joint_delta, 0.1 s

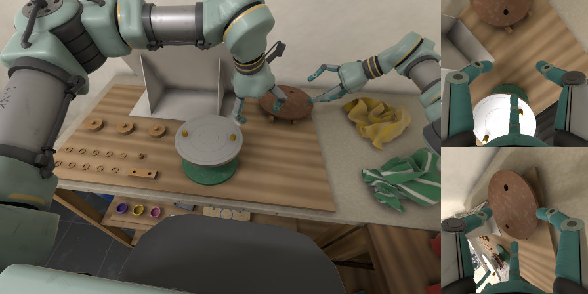R joints 84 29 -73 33 -92 90 -64, 718 -238 961, 26 63 -73, -73 -37 -58, 84, tips 0 -50 146, 43 25 146, -43 25 146. L joints 103 17 -90 101 -122 93 -43, 525 -27 1030, 32 -21 -93, -22 -97 14, 83, tips 0 50 147, 43 -25 147, -43 -25 147. Torso joints 328. Base. Head 8 50. Camera 103 9 1358, 63 9 -77, 14 -99 0

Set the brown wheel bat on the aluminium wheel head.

R500500500500500500500501t500500500i500500500m500500500 L462467485417448401425501t500500500i501500500m500500500 B500500500
